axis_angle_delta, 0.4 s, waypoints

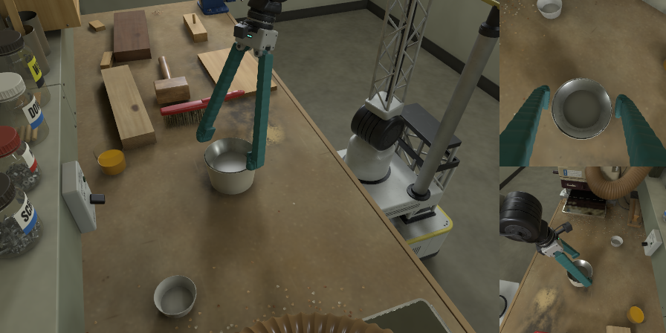R 717 227 118, 33 20 -92, 52 -85 0, 146. Camera 911 955 775, -24 -68 -69, -94 33 0

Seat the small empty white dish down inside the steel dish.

position: 3.3 5.0 3.5; rotation: 0.11 -0.07 0.99 2.5; gripper: 12.2
